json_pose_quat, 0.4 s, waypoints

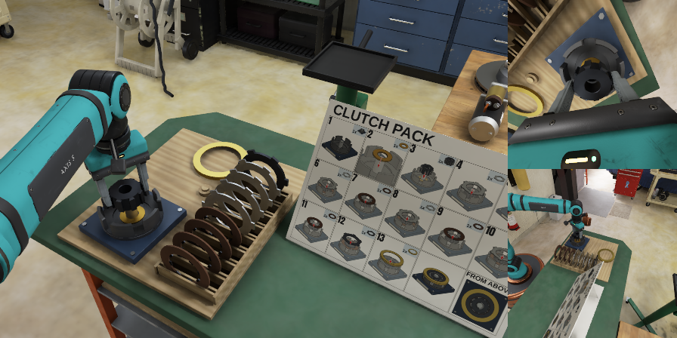R 626 303 1008, 0 0 -100, -93 36 0, 68. Base. Camera 239 -284 1629, 62 44 -65, 57 -82 -1
{"arm": {"position": [0.626, 0.303, 1.008], "rotation": [0.002, -0.565, 0.825, 0.002], "gripper": 0.068}, "base": [0.000, 0.000, 0.000]}

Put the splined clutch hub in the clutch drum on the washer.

{"arm": {"position": [0.625, 0.303, 0.996], "rotation": [0.000, -0.562, 0.827, -0.001], "gripper": 0.058}}
